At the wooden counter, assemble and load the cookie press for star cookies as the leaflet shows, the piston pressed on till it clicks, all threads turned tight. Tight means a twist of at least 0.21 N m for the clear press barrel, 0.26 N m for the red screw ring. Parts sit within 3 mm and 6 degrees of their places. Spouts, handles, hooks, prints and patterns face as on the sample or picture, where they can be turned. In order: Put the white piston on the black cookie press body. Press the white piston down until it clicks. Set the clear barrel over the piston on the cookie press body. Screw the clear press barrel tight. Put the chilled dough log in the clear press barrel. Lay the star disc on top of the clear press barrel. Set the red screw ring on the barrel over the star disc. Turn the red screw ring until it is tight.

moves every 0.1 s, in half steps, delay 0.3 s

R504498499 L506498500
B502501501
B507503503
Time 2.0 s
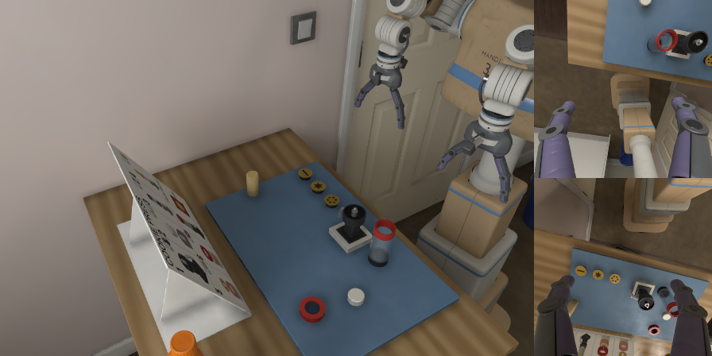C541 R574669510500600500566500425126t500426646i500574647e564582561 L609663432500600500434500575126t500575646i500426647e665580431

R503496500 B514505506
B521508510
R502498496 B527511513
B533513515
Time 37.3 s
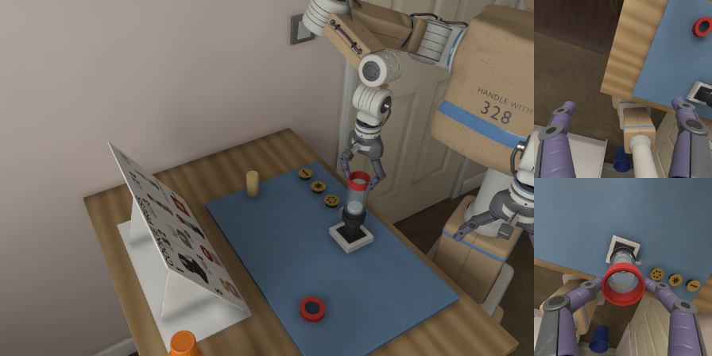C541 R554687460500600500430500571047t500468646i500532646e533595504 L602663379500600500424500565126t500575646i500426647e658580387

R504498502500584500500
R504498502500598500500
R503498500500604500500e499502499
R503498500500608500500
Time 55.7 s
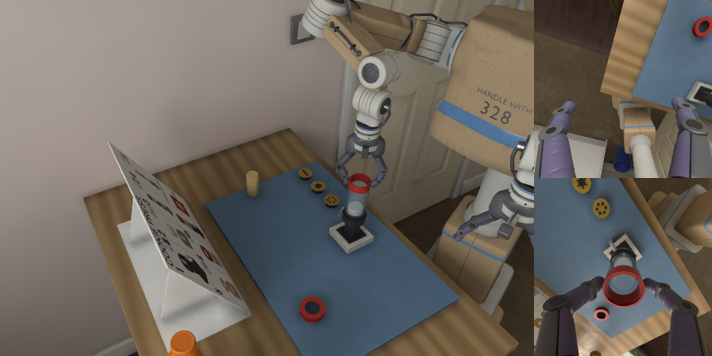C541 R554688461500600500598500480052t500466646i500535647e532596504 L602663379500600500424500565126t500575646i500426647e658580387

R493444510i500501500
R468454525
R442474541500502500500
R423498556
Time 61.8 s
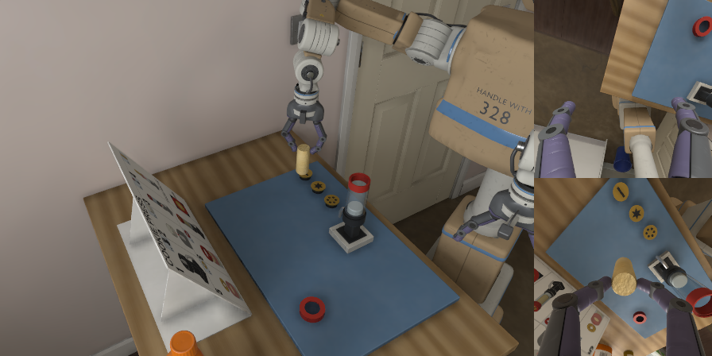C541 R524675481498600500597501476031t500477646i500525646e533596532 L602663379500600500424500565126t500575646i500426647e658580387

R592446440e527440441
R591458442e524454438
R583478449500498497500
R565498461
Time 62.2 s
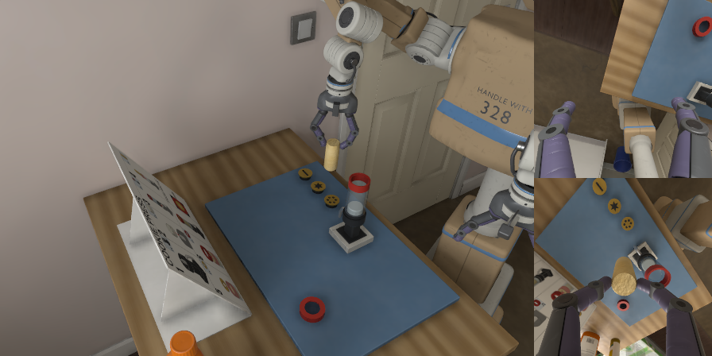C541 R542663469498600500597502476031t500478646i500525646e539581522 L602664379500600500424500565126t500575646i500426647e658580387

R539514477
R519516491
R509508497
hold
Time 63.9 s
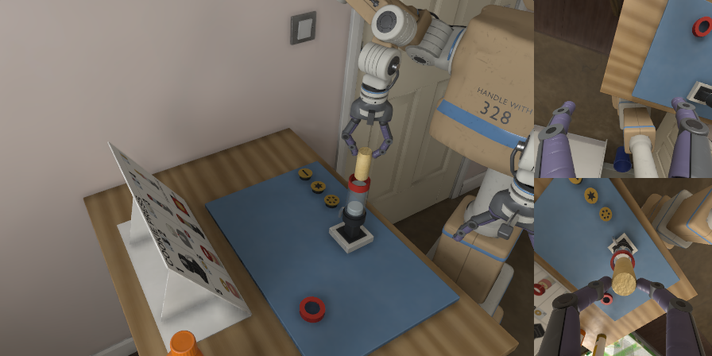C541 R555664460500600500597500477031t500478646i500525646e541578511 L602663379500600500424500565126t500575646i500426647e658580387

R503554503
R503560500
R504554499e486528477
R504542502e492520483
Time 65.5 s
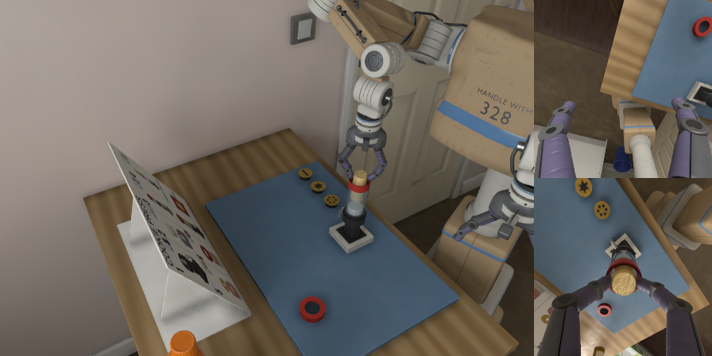C541 R554682460500600500597500477033t500476646i500526646e536587505 L602664379500600500424500565126t500575646i500426647e658580387

R501474504
R497472523
R489480546
R478502573
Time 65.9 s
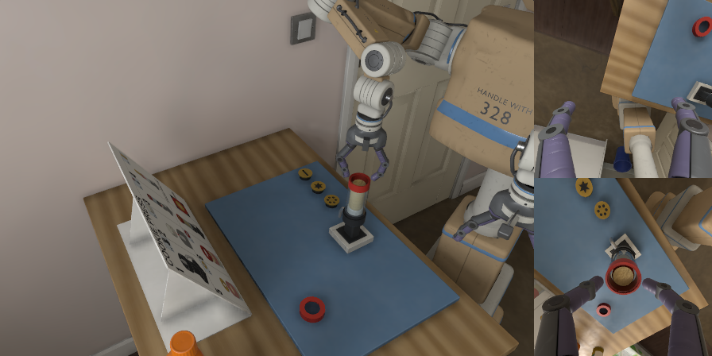C541 R554681461500600500598500478055t500464646i500535646e536586506 L602664379500600500424500565126t500575646i500426647e658580387

R471524591
R468542597e486550593
R469552593501502501500
R472558587501502501500
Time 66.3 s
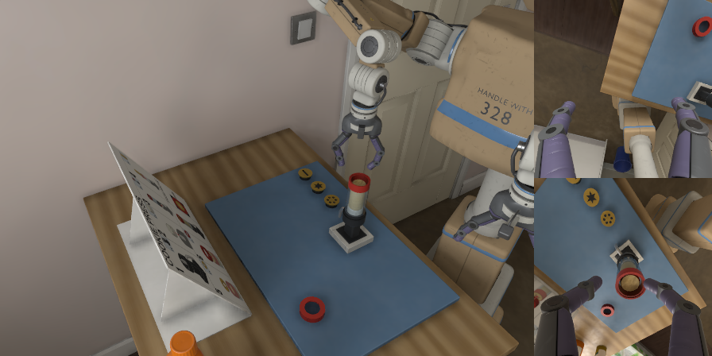C541 R550680472500600499598500478056t500464646i500536646e534590522 L602663379500600500424500565126t500575646i500426647e658580387

R475564581
R477570577e513592578
R477576572501502501500e519590570
R478584564e524572557
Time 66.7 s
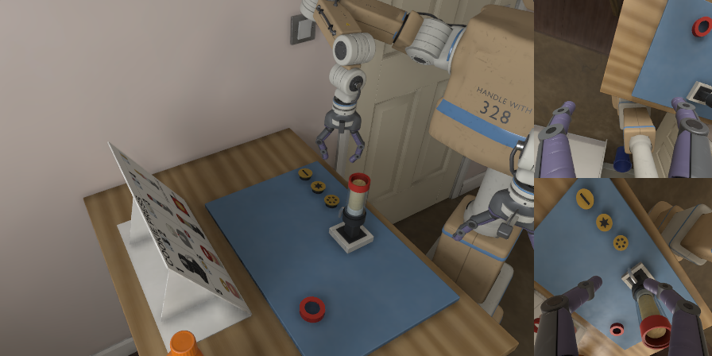C541 R543692490501600499597499477056t500464646i500536646e534605541 L602663380500600500424500565126t500575646i500426647e658580387

R481588559
R487588545
R491578531500502503500
R495560515e496512493 Le491504503
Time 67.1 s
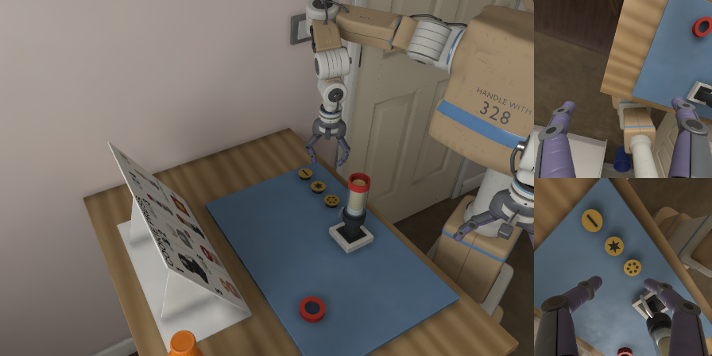C541 R538709505501600500597499477056t500463646i500536646e539621555 L602664380500600500424500565126t500575646i500426647e658581387

R500536506
R503518503
hold
hold
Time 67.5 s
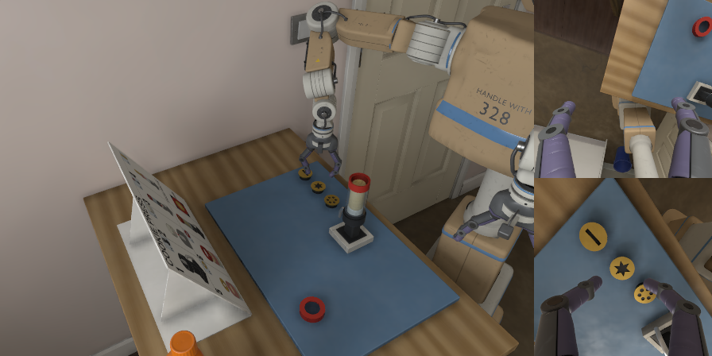C541 R536724511500600500597500476056t500463646i500536646e539624554 L602663379500600500424500565126t500575646i500426647e658581387

hold
R504506499
R504518499
R503532500
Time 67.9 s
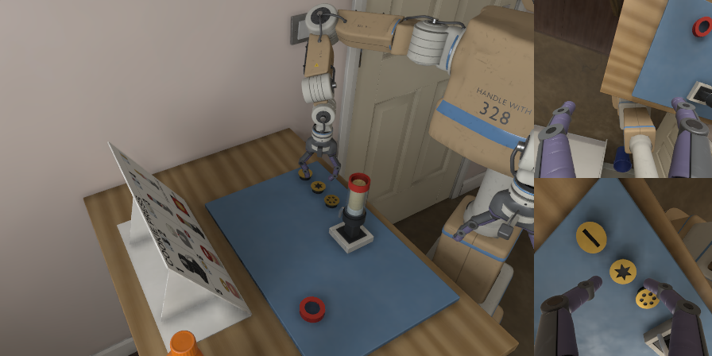C541 R536726511500600500597500476056t500463646i500536646e539624555 L602663380500600500424500565126t500575646i500426647e658581387

R503540500
R503534500e493516481
R504522502
R504508502
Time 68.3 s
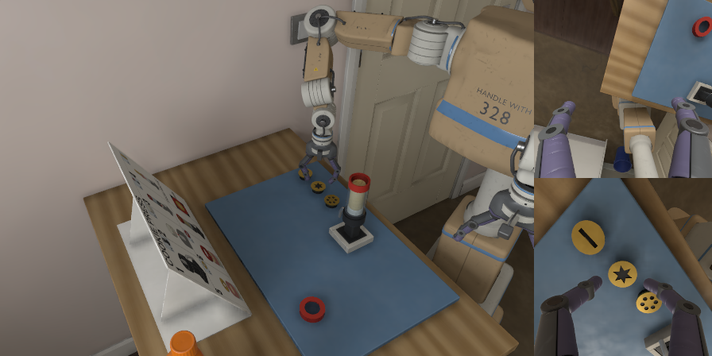C541 R536731511500600500597500476056t500463646i500536646e536625551 L602664379500600500424500565126t500575646i500426647e658581387

hold
hold
hold
hold
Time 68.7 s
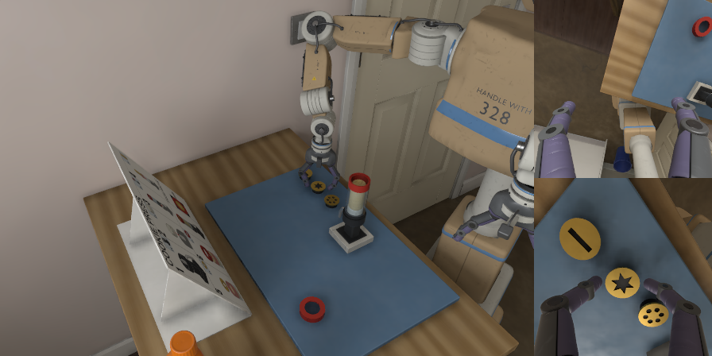C541 R536736511500600500597500476056t500463646i500536646e536627550 L602663380500600500424500565126t500575646i500426647e658581387

Rt500505499i500495500
hold
Rt500505500
Rt500504500i500495500
Rt500504500i500495500
Rt500501500i500499500
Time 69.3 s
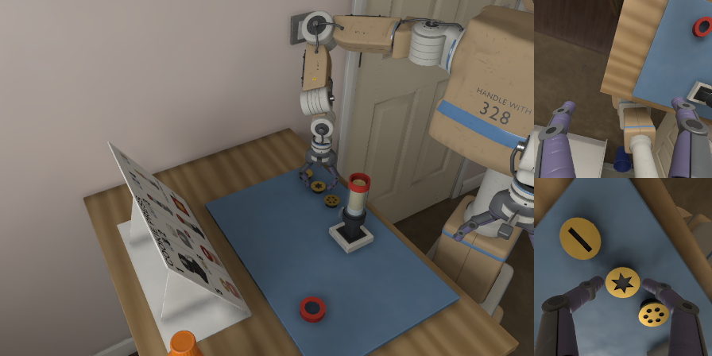C541 R536736511500600500597500476047t500468646i500532646e536627550 L602664379500600500424500565126t500575646i500426647e658581387

Rt500503499i500496499
Rt500505499i500493498
R504490502
R506478500i500493499
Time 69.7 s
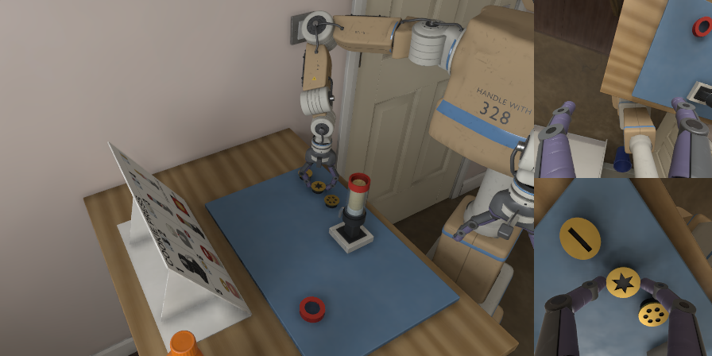C541 R536736511500600500597500476044t500470646i500531647e536627550 L602663379500600500424500565126t500575646i500426647e658581387

R506456497500496500500t500505499
R504430493500488500500
R508406485500484500500i500493499
R513394473501480499500
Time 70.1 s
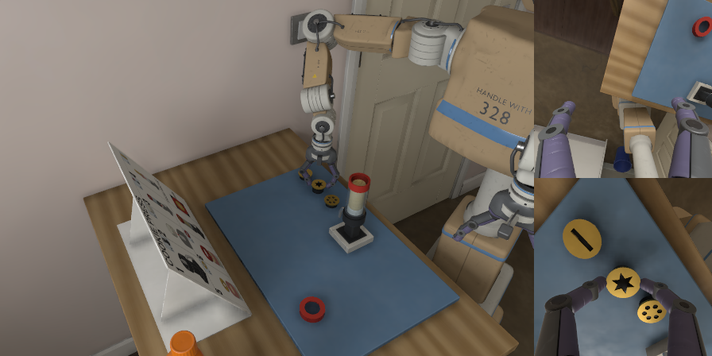C541 R536732510500600500597500477043t500470646i500530646e537626552 L602664379500600500424500565126t500575646i500426647e658581387

R517394462501480499500
R520404454503480500500
R523414448503482500500e473468451
R527416439501480499500e469446435
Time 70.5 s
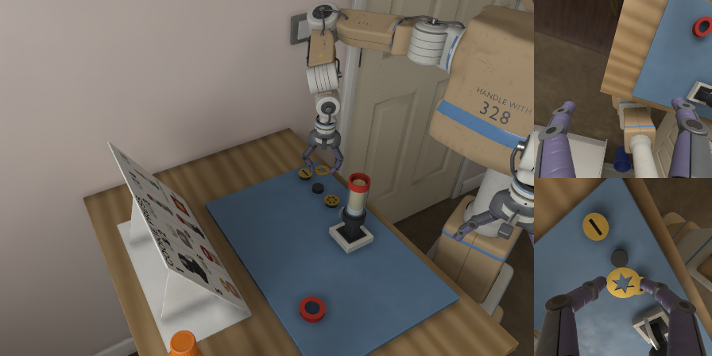C541 R538712506500600499599500490043t500470646i500530646e538622554 L602663380500600500424500565126t500575646i500426647e658581387

R530414427501480499500e470428419
R535420420501480499500e477416406
R538428412501478499500e487408399
R539436405500478500500e499414394
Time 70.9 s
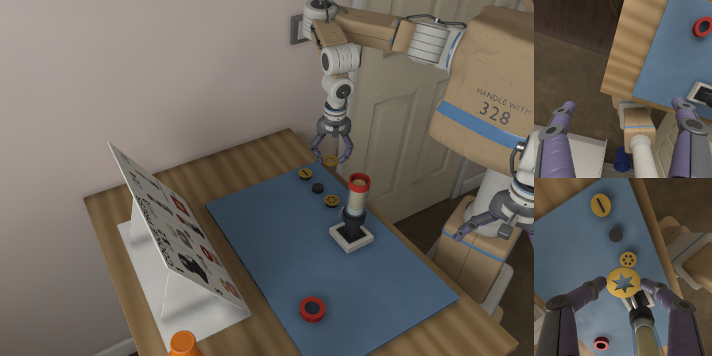C541 R542694493500600500600500503043t500470646i500530646e533612542 L602664379500600500424500565126t500575646i500426647e658581387

R541450404500480500500e507434394
R541466404499480499500e511454396
R538484412499482499500
R526504443499486499500
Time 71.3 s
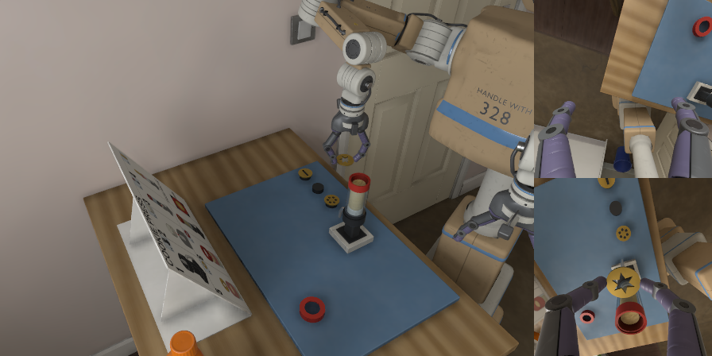C541 R549682474499600501598501518043t500470646i500530646e532595520 L602664379500600500424500565126t500575646i500426647e658581387

R516514468499492499500
R507512490499496499500
hold
hold
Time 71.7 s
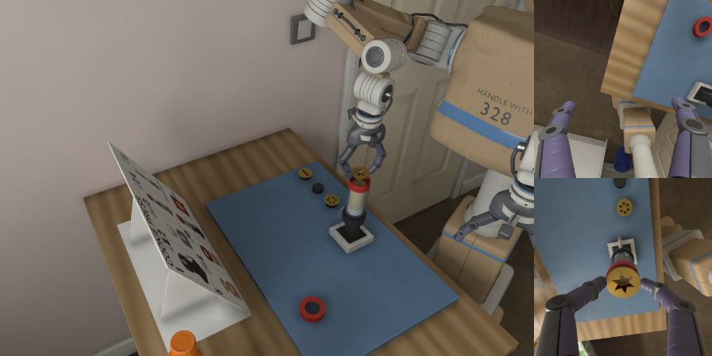C541 R554682461500600501596500528043t500470646i500530646e534592505 L602664379500600500424500565126t500575646i500426647e658581387

hold
R503498500499502501500
R501502499499506501500
hold
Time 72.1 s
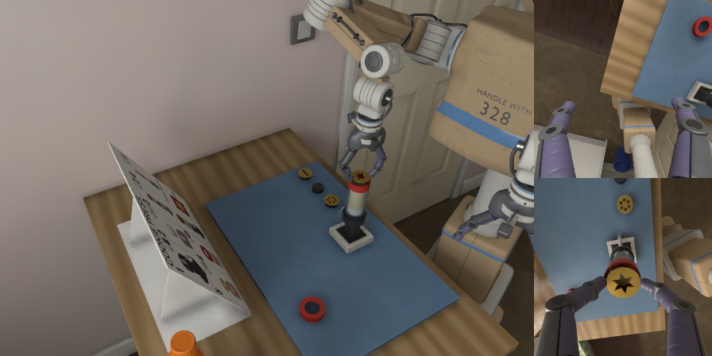C541 R555683460500600500596500529043t500470646i500530646e533593505 L602663380500600500424500565126t500575646i500426647e658581387

hold
hold
hold
hold
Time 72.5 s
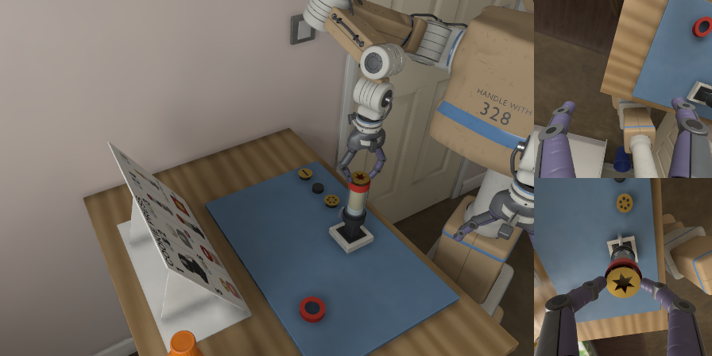C541 R554683460500600500596500526043t500470646i500530646e533593505 L602664379500600500424500565126t500575646i500426647e658581387

hold
R504498502
R504498502501500501500
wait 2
Rt500503500i500494499
Rt500501500i500498500
Rt500499500i500501500
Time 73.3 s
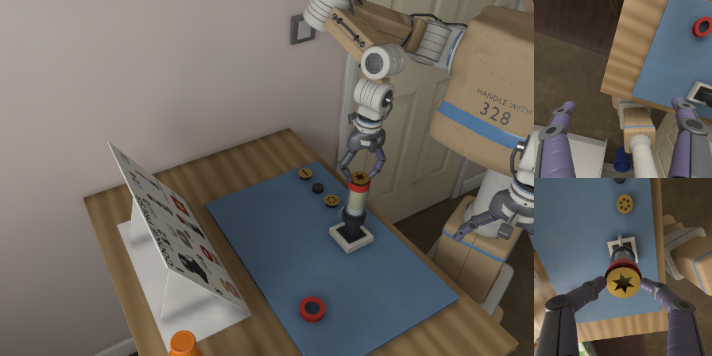C541 R554683460499600500596500526043t500470646i500530646e533593505 L602663379500600500424500565126t500575646i500426647e658581387

Rt500497500i500503500
Rt500495500i500505500
Rt500493500i500507500
Rt500495500i500505500
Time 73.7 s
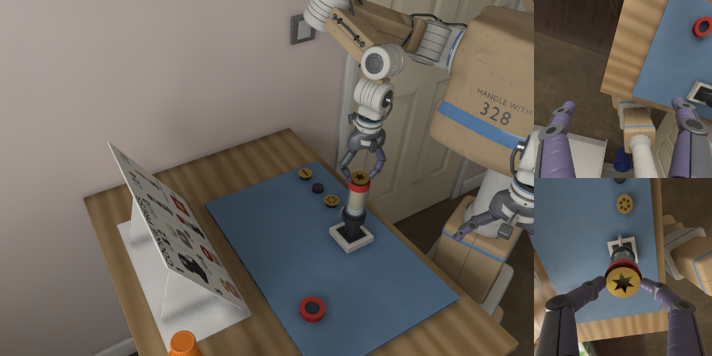C541 R554683460499600500596500526045t500469646i500531647e533593505 L602663379500600500424500565126t500575646i500426647e658581387

hold
hold
R504490502
R504484502
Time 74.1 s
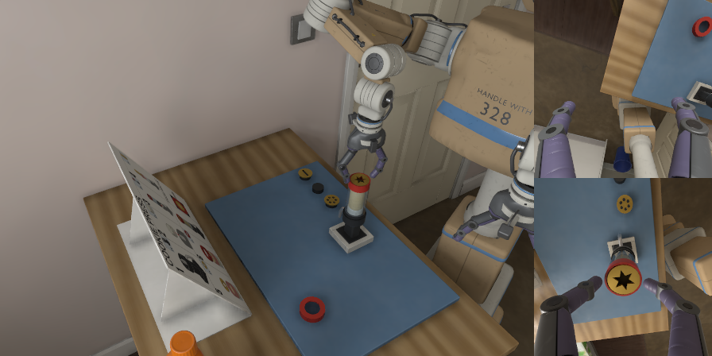C541 R554683460499600500596500526058t500462646i500537647e533593504 L602663379500600500424500565126t500575646i500426647e658581387

R506480500
R504480499
hold
hold
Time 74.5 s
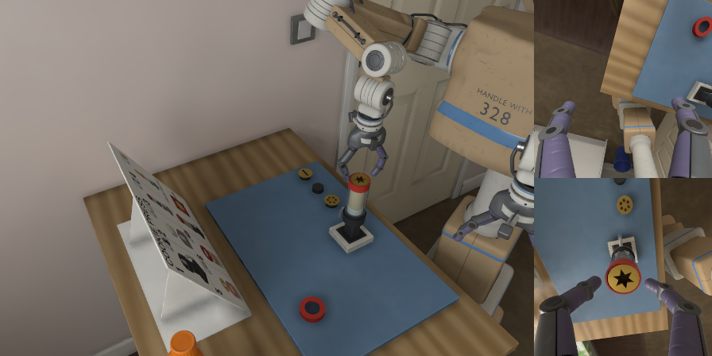C541 R554681460499600500596501526058t500462646i500537647e534592505 L602663379500600500424500565126t500575646i500426647e658581387

hold
R503486500499502499500t500493500i500507500
R500476494497502500500
R489476474493504501500
R479488454490506501500
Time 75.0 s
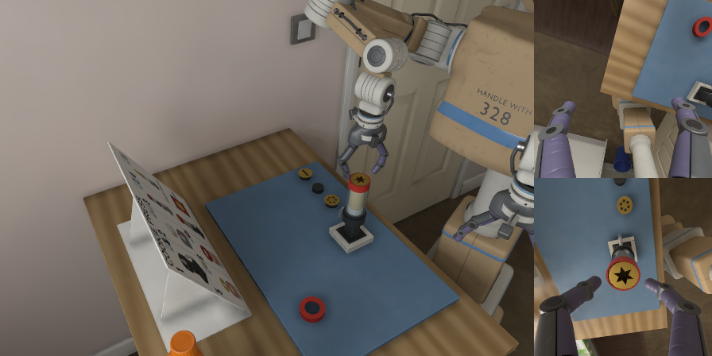C541 R554680460500600500597500526059t500462646i500537647e534591506 L602664379500600500424500565126t500575646i500426647e658581387

R466510435489510500500
R461532424487512501500
R457548420484512501500e494534459
R458554421482512501500e494538464
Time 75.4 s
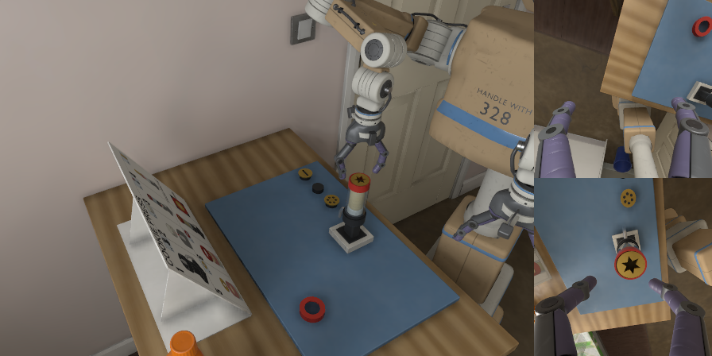C541 R551677453500600495597501523071t500456646i500544647e534592504 L602663380500600500424500565126t500575646i500426647e658581387

R461558424482512501500
R461562427482512501500
R461566427482512501500
R462566428482512501500
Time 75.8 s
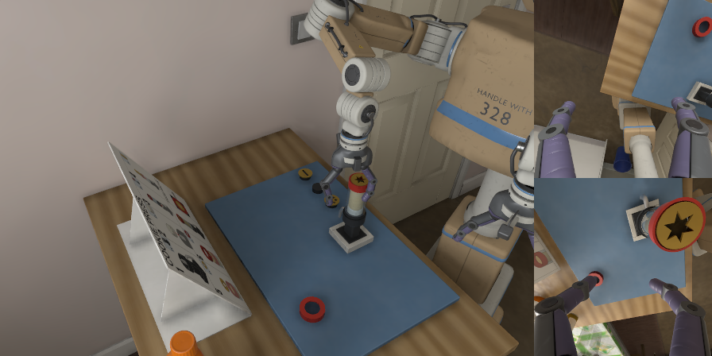C541 R541687436500599485599503514072t500456646i500544647e533599496 L602664379500600500424500565126t500575646i500426647e658581387

R465568431482512501500
R467572433480512499500
R467576433482512498500
R468574437482512498500
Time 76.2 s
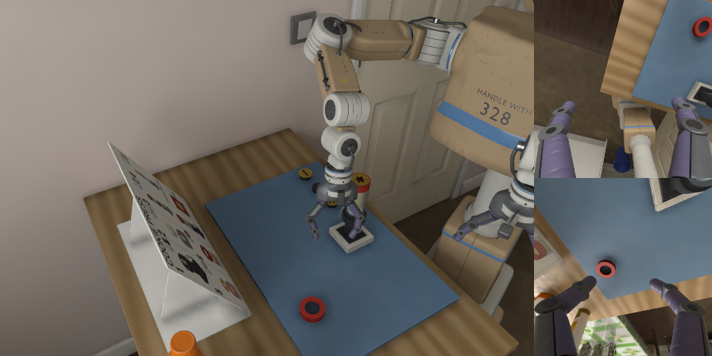C541 R532701421498597474600503505072t500456646i500544647e533611488 L602663379500600500424500565126t500575646i500426647e658581387

R472574444483512500500
R479566457486510500500
R489550471489508500500
R498532486492504500500
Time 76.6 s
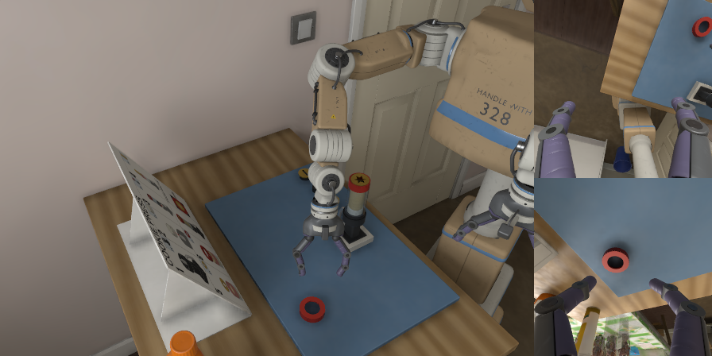C541 R525717407498593463600501496072t500456646i500544647e536626480 L602663379500600500424500565126t500575646i500426647e658581387

R503512497
R504502502
R504496502499502501500
hold
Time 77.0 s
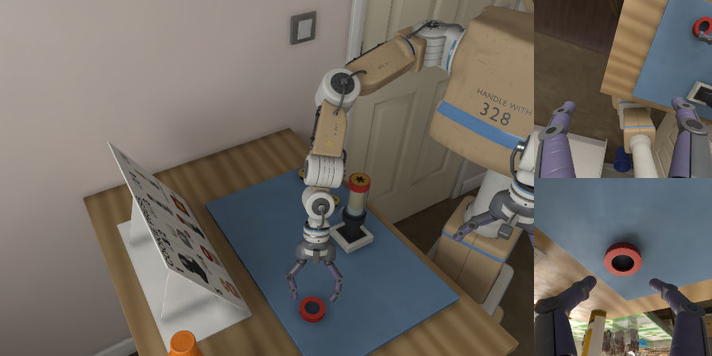C541 R522727401497591458600499492072t500456646i500544647e539634477 L602663379500600500424500565126t500575646i500426647e658581387

hold
R504506502
R504518502
R504532502
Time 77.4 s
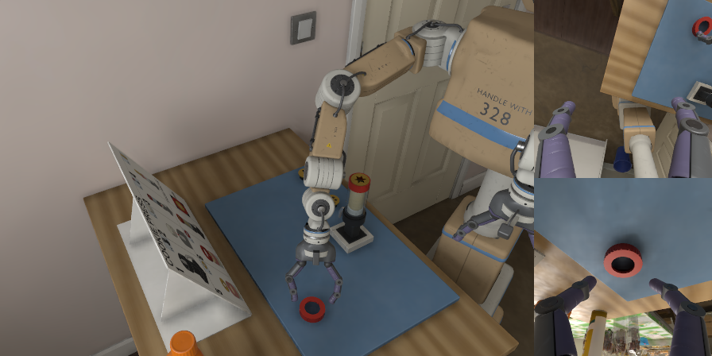C541 R522727401496590457600500491072t500456646i500544647e539634478 L602663379500600500424500565126t500575646i500426647e658581387

R503540500
R504534502
R504522502
hold
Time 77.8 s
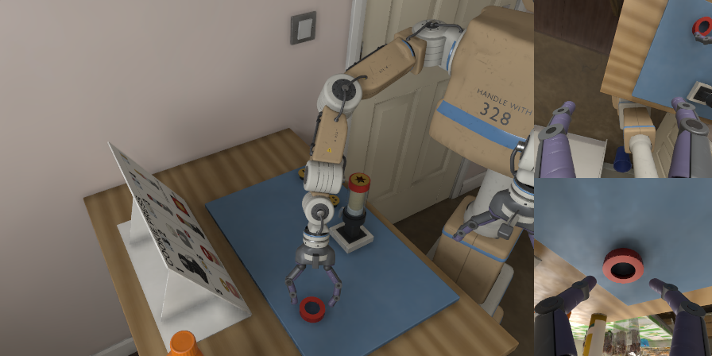C541 R522733401496590457600500491072t500456646i500544647e541639476 L602663379500600500424500565126t500575646i500426647e658581387

hold
hold
hold
hold
